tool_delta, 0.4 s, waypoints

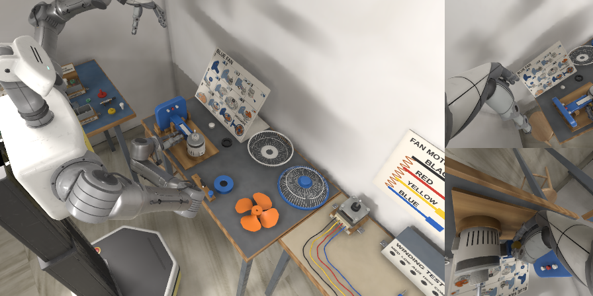R -183 1084 951, 83 1 57, -32 83 45, 15, tips 16 34 134, 25 65 135, 7 65 134, -12 62 131. L -282 645 1141, 0 100 0, -83 0 -56, 104, tips 9 10 133, 25 -112 135, 7 -113 135, -11 -113 131. Base. Camera 1959, 1 77 63, 100 -1 0

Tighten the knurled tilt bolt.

R501500501499499603486t501514496i499493498m500498500r500500500 L500500500500500500500 B500500500
